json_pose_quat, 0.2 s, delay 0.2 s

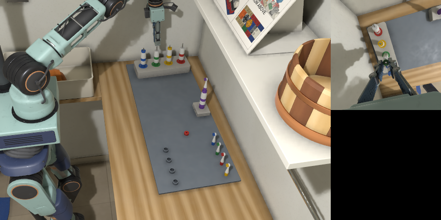R 550 463 190, 8 0 -100, 0 -100 1, 19. Base. Camera 204 -951 1132, 20 69 -69, 97 -22 6
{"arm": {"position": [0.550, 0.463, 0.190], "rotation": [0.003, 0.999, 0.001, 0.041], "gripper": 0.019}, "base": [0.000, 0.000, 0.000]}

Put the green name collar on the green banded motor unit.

{"arm": {"position": [0.551, 0.465, 0.183], "rotation": [0.000, 0.999, 0.001, 0.043], "gripper": 0.014}}
